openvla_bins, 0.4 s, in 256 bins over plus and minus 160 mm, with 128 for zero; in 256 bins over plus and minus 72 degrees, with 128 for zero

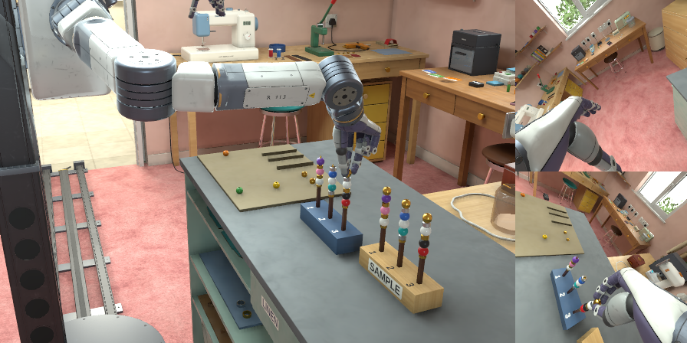R 179 -7 1129, 0 93 37, 52 -32 80, 6, tips 16 37 124, 24 58 126, 6 58 125, -10 42 57, -22 41 52. L -164 -511 1835, 0 93 37, -79 22 -57, 96, tips 15 12 123, 21 -106 124, 4 -106 125, -13 -107 122, -28 -104 102. Base. Camera 591, 0 -93 -37

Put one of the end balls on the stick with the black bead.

128 128 128 128 181 150 0 128 128 128 128 127 127 128 128 128 128 129 128 128 128 128 128 128 128 128 128 128 255 128 128 128 128 128 128 128 128 128 128 128 128 128 128 128 128 128 128
